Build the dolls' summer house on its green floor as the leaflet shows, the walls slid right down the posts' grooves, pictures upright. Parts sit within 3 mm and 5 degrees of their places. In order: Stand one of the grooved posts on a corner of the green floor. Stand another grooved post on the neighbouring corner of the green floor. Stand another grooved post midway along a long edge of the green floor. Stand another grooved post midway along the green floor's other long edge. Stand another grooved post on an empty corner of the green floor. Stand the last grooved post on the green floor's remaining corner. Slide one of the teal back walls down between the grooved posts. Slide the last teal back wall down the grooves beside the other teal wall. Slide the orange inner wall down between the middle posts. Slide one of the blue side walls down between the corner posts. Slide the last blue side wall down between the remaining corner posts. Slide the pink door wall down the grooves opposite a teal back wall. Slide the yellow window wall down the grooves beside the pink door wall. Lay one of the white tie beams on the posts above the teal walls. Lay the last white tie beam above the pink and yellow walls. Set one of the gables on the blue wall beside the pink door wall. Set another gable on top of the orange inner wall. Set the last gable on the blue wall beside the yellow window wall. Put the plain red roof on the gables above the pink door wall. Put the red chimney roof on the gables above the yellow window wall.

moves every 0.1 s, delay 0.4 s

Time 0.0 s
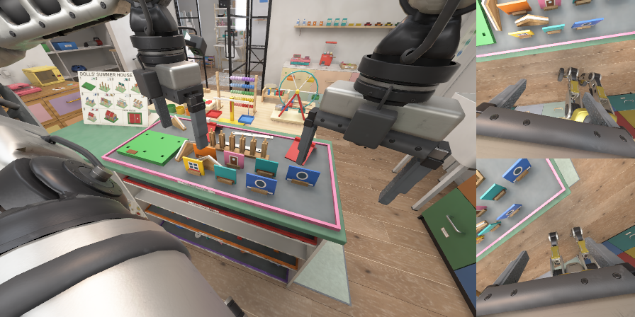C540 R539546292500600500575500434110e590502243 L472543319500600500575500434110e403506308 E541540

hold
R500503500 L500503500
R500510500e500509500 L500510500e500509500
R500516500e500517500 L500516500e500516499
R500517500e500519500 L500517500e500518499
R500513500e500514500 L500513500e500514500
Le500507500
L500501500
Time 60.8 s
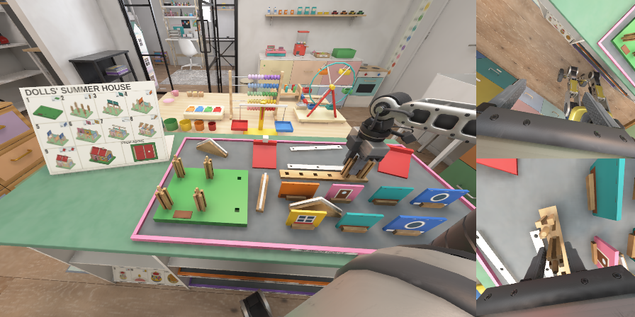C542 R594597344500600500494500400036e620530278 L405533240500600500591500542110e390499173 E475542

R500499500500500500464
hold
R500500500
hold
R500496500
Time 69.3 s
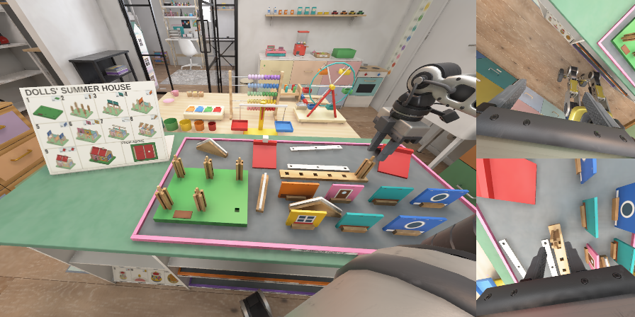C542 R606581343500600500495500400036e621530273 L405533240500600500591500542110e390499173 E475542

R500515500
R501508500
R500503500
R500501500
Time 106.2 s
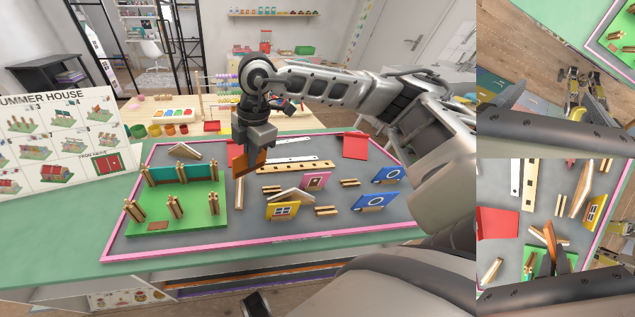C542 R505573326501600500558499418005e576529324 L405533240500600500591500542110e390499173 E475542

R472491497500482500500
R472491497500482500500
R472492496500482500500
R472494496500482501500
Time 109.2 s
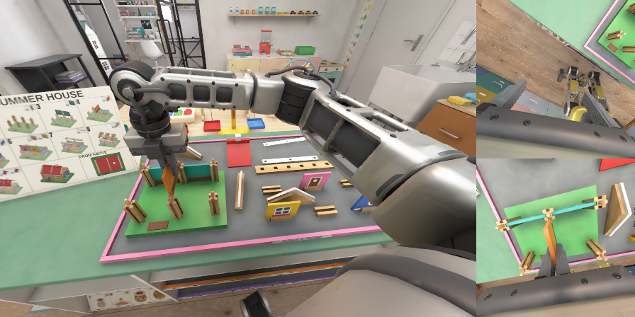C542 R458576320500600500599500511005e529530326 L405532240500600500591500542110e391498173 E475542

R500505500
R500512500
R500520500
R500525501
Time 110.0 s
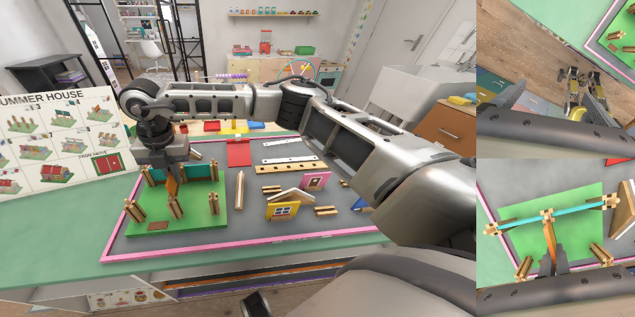C542 R458584320500600500599500511005e529533326 L405532240500600500591500542110e391498173 E475542

R500507500
R500503500
R500501500
hold
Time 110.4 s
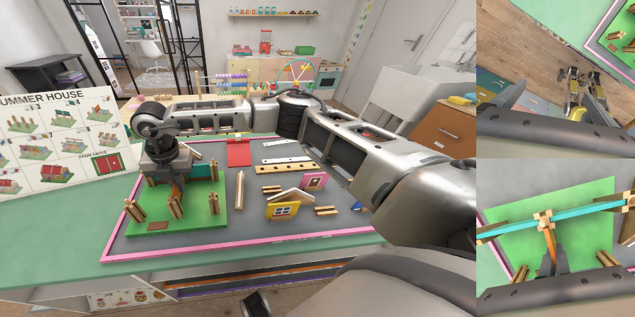C542 R458594320500600500599500511005e529539326 L405532240500600500591500542110e391498173 E475542

hold
R500501500500500500515
hold
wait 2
R500494500
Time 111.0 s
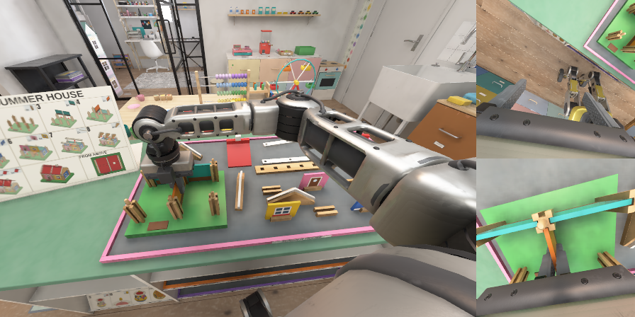C542 R457595320500600500599500511005e529539326 L405533240500600500591500542110e391498173 E475542

R500484500
R502473500500500500510
R505464499500501500500
R517467499500506500500
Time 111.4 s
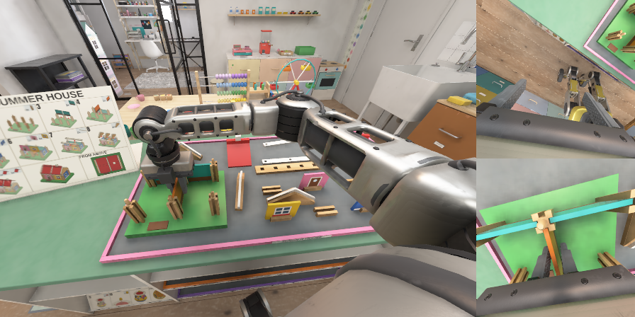C542 R458594320500600500599500511020e529539326 L405532240500600500591500542110e391498173 E475542

R534481498500512500500
R547494498499515500500
R551499498499516499500
R551502498500517499500
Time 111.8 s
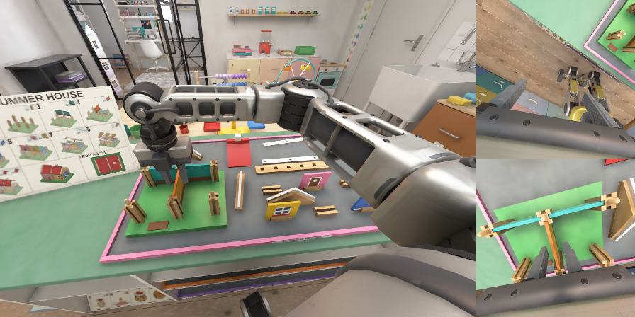C542 R460582320500600500600500509030e530534326 L405533240500600500591500542110e391498173 E475542

R551503498500517500500
R552503497499517500500
R552503497499517499500e552497488
R551502498500517499500e552497483
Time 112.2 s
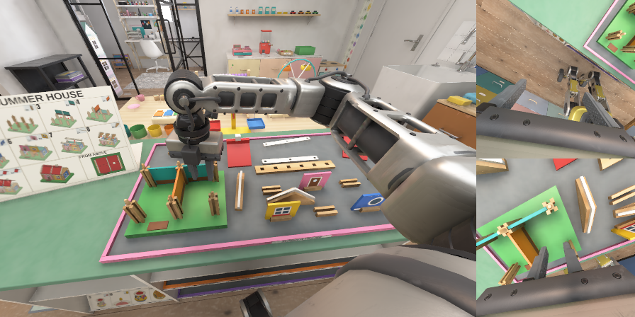C542 R480579319500600500599500486030e548532329 L405532240500600500591500542110e391498173 E475542

R551502498500517499500
R552503497499516499500
R551503497499516500500
R551502498500517500500
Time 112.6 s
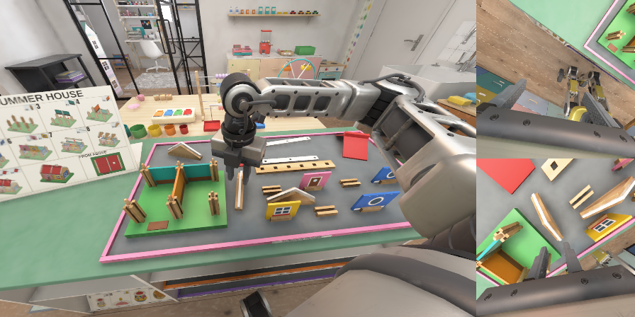C542 R503580318500600500592500461030e572532325 L405532240500600500591500542110e391498173 E475542

R551502498500517499500
R551502498500516499500
R551502498500516499500
R551502498500517499500
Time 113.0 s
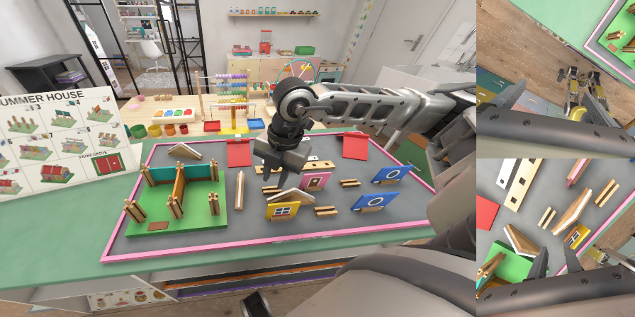C542 R529581317499600500577500436030e600532308 L405533240500600500591500542110e390499173 E475542

R551502498500517500500e525497445
R551502498500516500500e519499445
R551502498500516499500
R551502497500517499500
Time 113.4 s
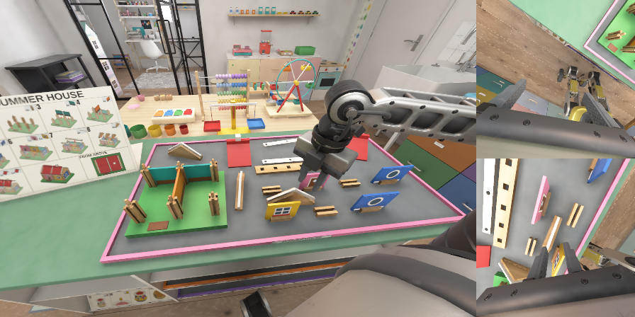C542 R549582316500600500560500420030e614531291 L405533240500600500591500542110e391499173 E475542

R551502497500517500500
R549502498500516500500e501500464
R543503498500514499500
R533504499500511499500
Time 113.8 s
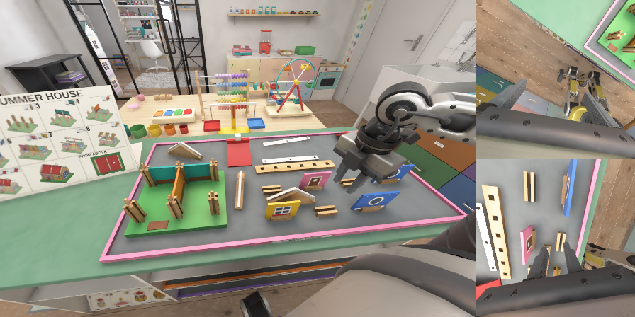C542 R574583314500600500535500406030e623528261 L405532240500600500591500542110e391498173 E475542

R523506499500507499500
R513510500500504500500
R505516500
R501522500
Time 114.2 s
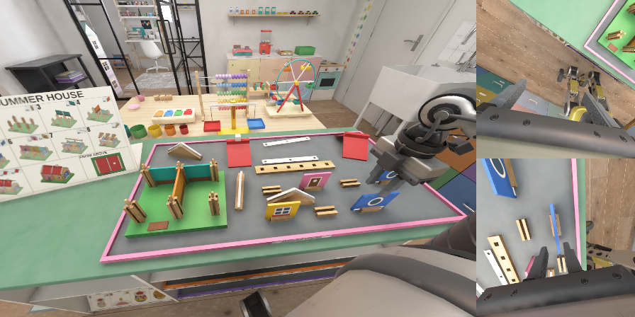C542 R592584314500600500516500401030e623528250 L405533240500600500591500542110e391499173 E475542

R500526500e500502505
R500525500e500504505
R500518500
R500510500
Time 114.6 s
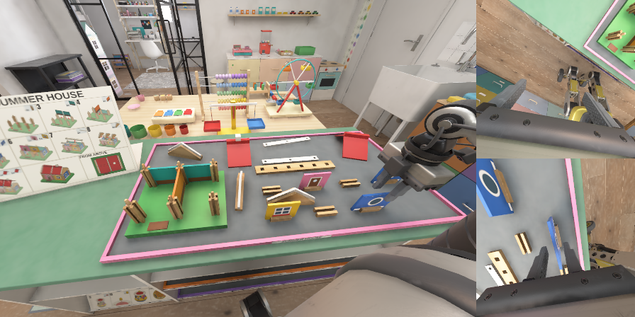C542 R597592313500600500511500401030e623527247 L405533240500600500591500542110e391499173 E475542

hold
hold
hold
R500500500500500500470
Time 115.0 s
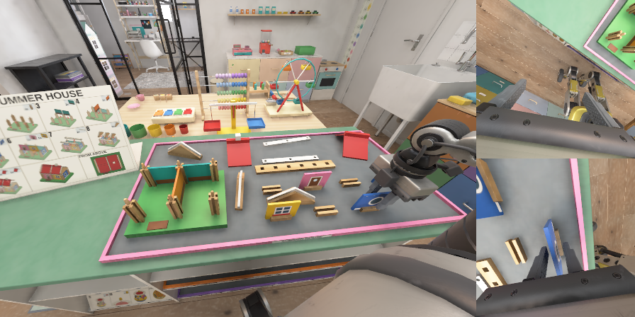C542 R597599313500600500511500401030e623528248 L405532240500600500591500542110e391498173 E475542

hold
hold
hold
R500495500
R500486500
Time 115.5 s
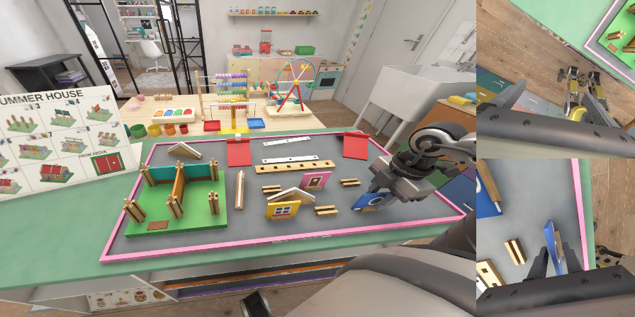C542 R597599313500600500511500401025e623528249 L405532240500600500591500542110e391498173 E475542

R500478499
R499473500
R500473500e500500496
R500477500e500502498
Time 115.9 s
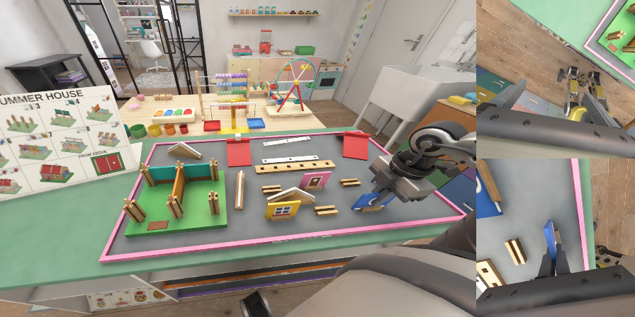C542 R597598313500600500511500401005e623527248 L405532240500600500591500542110e391498173 E475542

R500484500e500503500
R500493500e500500500
Re500498500
hold
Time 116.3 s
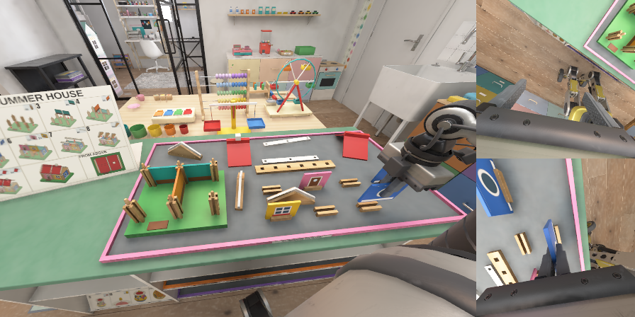C542 R597586313500600500511500401005e623527246 L405532240500600500591500542110e391498173 E475542

hold
R490498501500497500500
R478495501500494500500
R467492501500491499500
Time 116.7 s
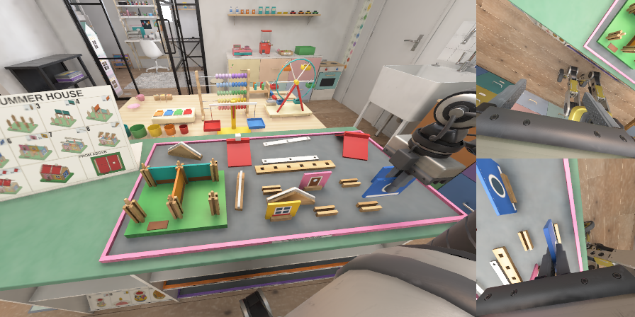C542 R597583313500600500511500401005e623527246 L405532240500600500591500542110e391498173 E475542

R459491501500489500500e501504526
R453490501500487501500e499505534
R450488501500486500500e497503542
R448488501500486500500e493503549
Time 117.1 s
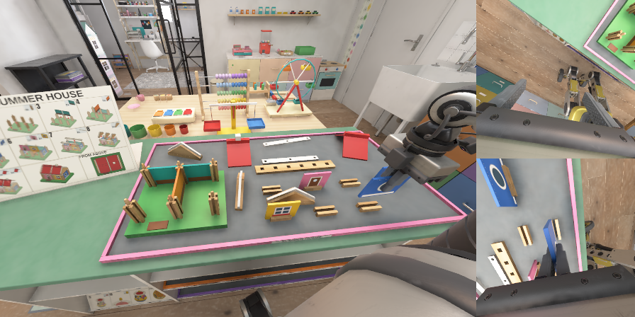C542 R592582314500600500515500401005e623527249 L405532240500600500591500542110e391498173 E475542

R448489501499486501500
R449490501499486501500
R449490501500486500500
R448491501500486500500
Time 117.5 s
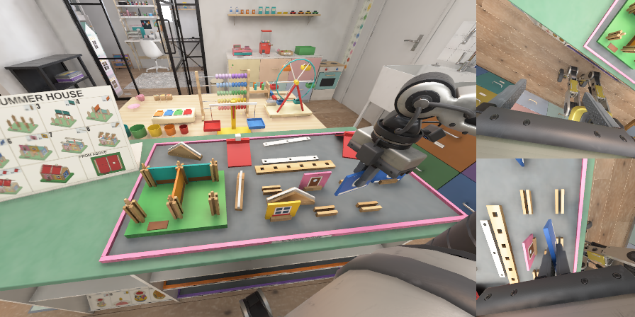C542 R569577314501600500537500407005e622529270 L405532240500600500591500542110e391498173 E475542

R448492501500486500500
R449492501500486501500e458498550 Le500500499
R449492501500486501500e453496544
R448492501500485501500e449495539
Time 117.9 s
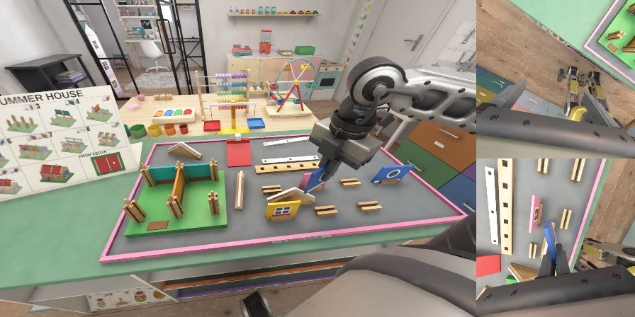C542 R549573315501600500554500416005e615530289 L405532240500600500591500542110e391498173 E475542

R448492502500485501500
R448492501500486500500
R448492501500486500500
R448493501500486501500e448487515
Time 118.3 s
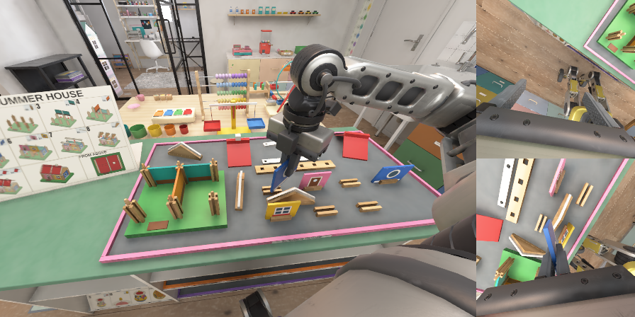C542 R523569315501600500573499431005e590529316 L405532240500600500591500542110e391498173 E475542

R448494501500486501500e452484510
R448496502501485501500e451487506
R448499502501485501500
R448500502500486501500
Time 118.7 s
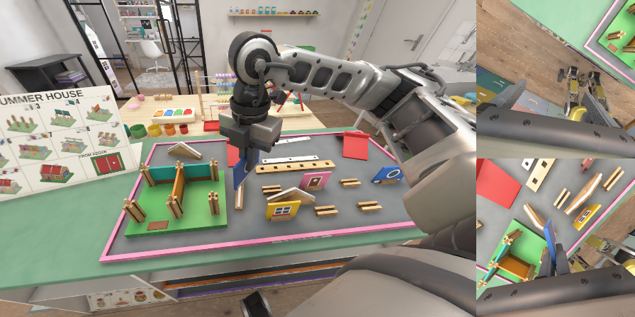C542 R500565316501600499586499449005e566525326 L405532240500600500591500542110e391498173 E475542

R448500502500486501500
R448501502500485501500
R447500502501485501500
R447500502501486501500
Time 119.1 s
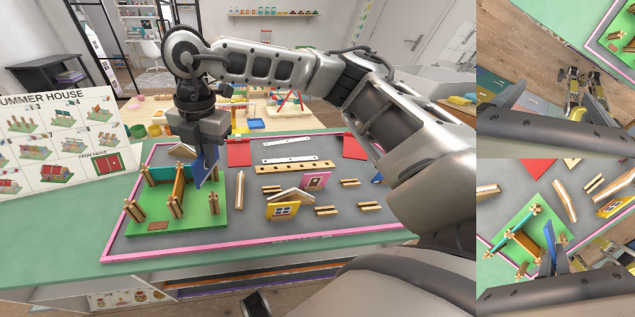C542 R476564316501600500595499469005e543522328 L405532240500600500591500542110e391498173 E475542

R449501502500486501500
R455504502500487501500
R463507502501489501500
R476511502501493501500
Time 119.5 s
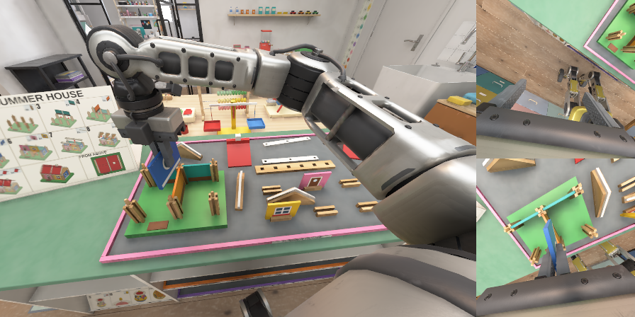C542 R456564317501600500599499489005e526522324 L405532240500600500591500542110e391498172 E475542

R489514502
R497510503
hold
hold
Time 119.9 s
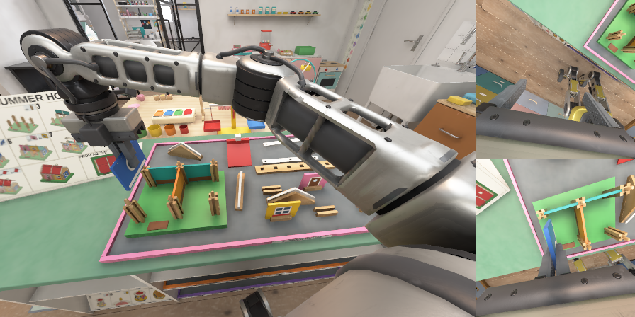C542 R436566317501600500600499508005e507521315 L405532240500600500591500542110e391498173 E475542

R500500500
R500501500
R500507500500499499500
R500512500
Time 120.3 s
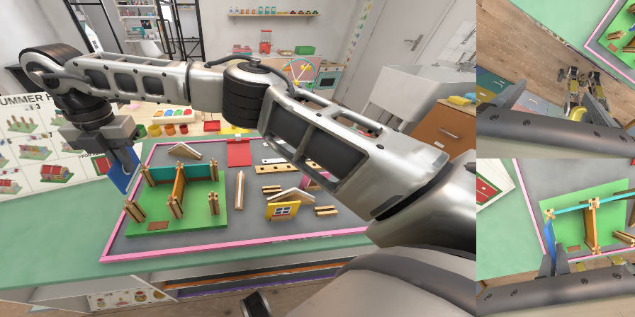C542 R433570317500600500599500510005e504523313 L405532240500600500591500542110e391498173 E475542

R500513500
R500510500499500500500
R500505500
R500501500500500500500
hold
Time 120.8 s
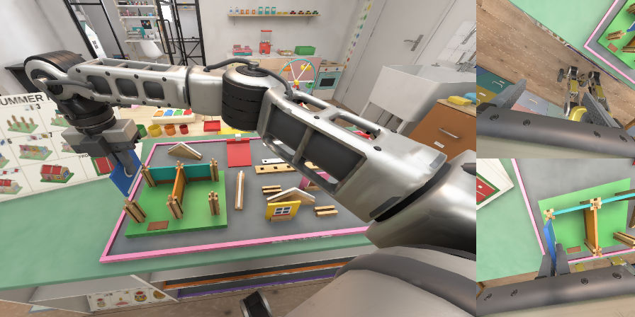C542 R433573317501600500599499511005e504525313 L405532240500600500591500542110e391498173 E475542

hold
R500504500
R500507500
hold
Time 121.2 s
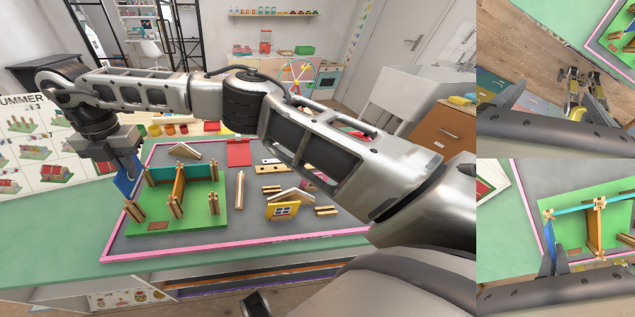C542 R433575317501600499599499511005e504526313 L405532240500600500591500542110e391498173 E475542

hold
R500500500
hold
R500501500
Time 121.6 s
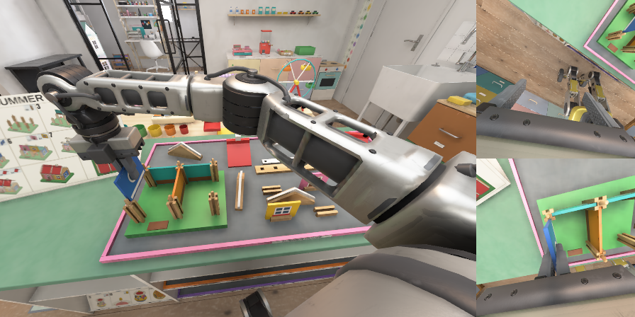C542 R433577317501600499599499511005e504527313 L405532240500600500591500542110e391498172 E475542

R500505500
R500511500
R500519500501500500500
R500525500
R500526500501500501500
R500524500
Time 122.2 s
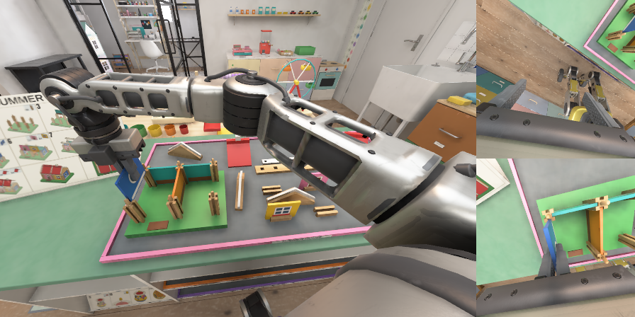C542 R433578317501600500599499511005e504528313 L405532240500600500591500542110e391498173 E475542

R500517500
R500511500
R500507500
R500504500
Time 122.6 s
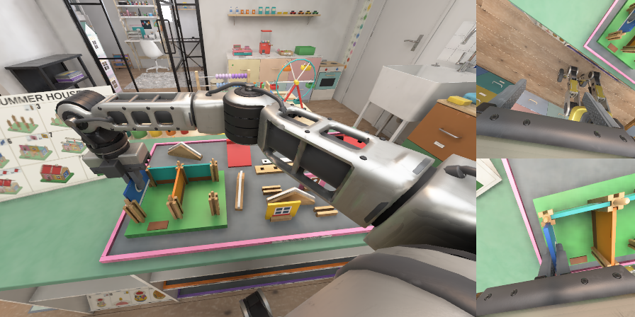C542 R433588317501600501599499511005e505533314 L405532240500600500591500542110e391498173 E475542

hold
R500500500
hold
hold
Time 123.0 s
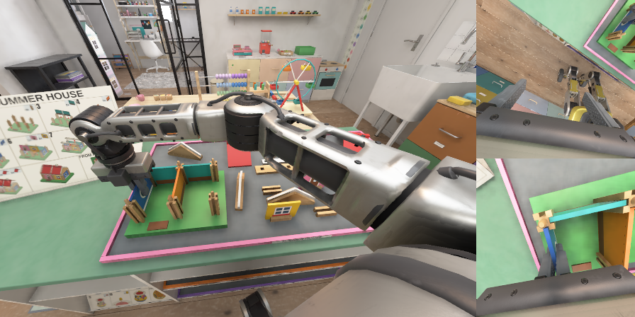C542 R433594317500600501599500511005e505536314 L405532240500600500591500542110e391498173 E475542

R500500500501500500515
hold
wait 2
R500494500
R500485500
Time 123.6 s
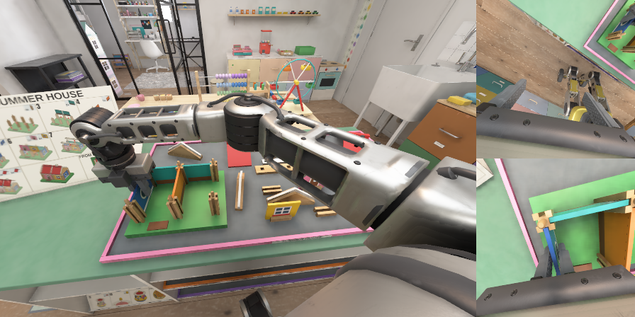C542 R433594317500600502599499511020e505536314 L405532240500600500591500542110e391498173 E475542

R502474500500501500510
R506464500500502500500
R518468502499504500500
R536482505499508500500
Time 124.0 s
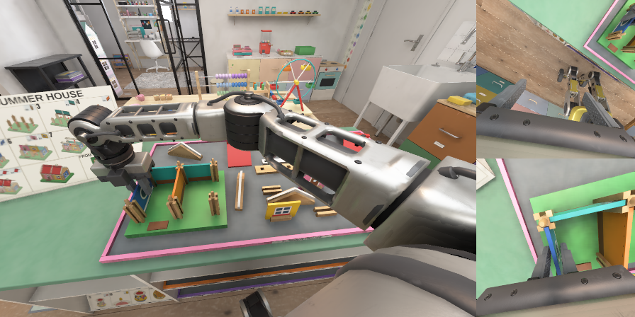C542 R433591318500600502599499511020e505534314 L405532240500600500591500542110e391498173 E475542

R548494506500511500500
R551499506500512500500
R551500506499512500500
R551501506499512500500
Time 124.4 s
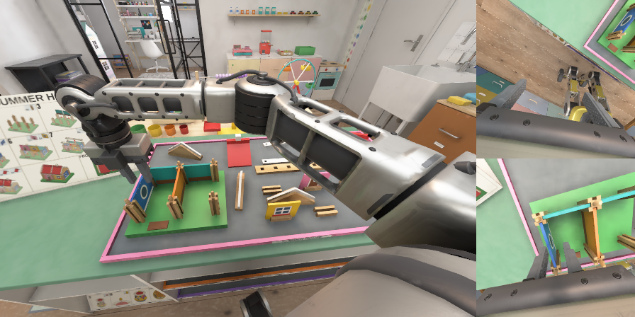C542 R441579319500600502600500504030e514528320 L405532240500600500591500542110e391498173 E475542

R551502506499512499500
R552502505499512499500
R552502505500512499500
R551503506500512500500
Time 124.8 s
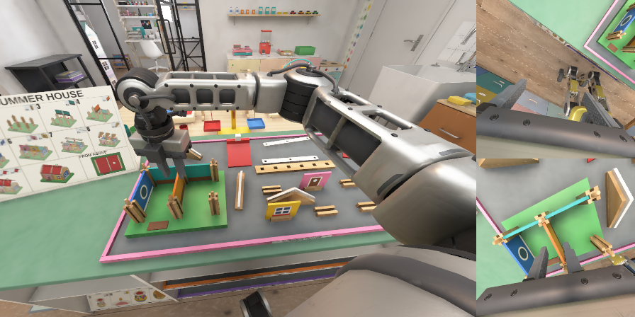C542 R461578321499600502599501488030e530528326 L405532240500600500591500542110e391498173 E475542

R551503506499512500500
R551502506499512499500
R551502506499512499500
R551502506500512500500
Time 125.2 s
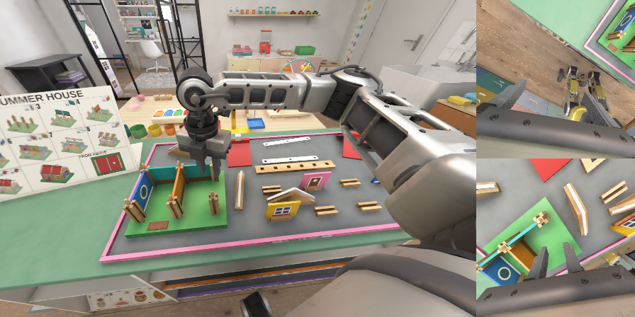C542 R487579324499600502595501468030e559529328 L405532240500600500591500542110e391498173 E475542

R551502506500512500500
R550502506499511499500
R550502506499511499500
R550502506500512500500
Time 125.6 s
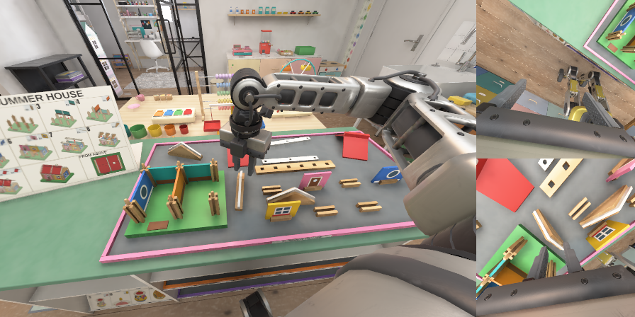C542 R507580326500600501588501453030e576530324 L405532240500600500591500542110e391498173 E475542

R551501506500512500500
R551501506500512499500
R550502506500512499500
R550502506500512500500
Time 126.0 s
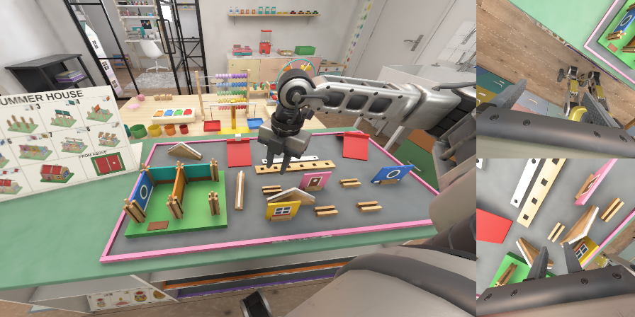C542 R529581329500600501578501438030e597531311 L405532240500600500591500542110e391498172 E475542

R551501506500511500500
R551501506500511499500
R550502506499512499500e513500470
R550502506499512500500e510502473
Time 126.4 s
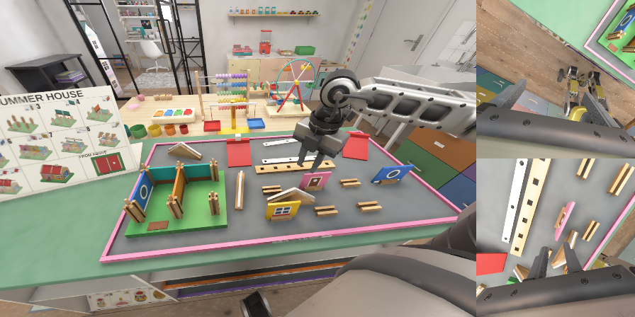C542 R552581331500600501565501424030e612531295 L405532240500600500591500542110e391498173 E475542

R551502506500512500500e509501475
R551501506501512499500e506500479
R550502506500512499500e504500483
R550502506500512500500
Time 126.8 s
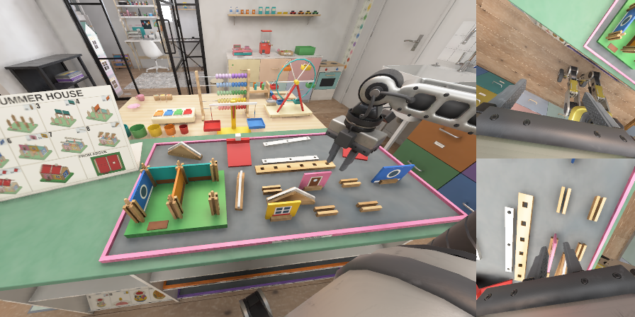C542 R577581334500600500549500413030e620529276 L405532240500600500591500542110e391498173 E475542

R551502506500511500500
R551501506500511499500
R547501506500511499500
R542502505500510499500
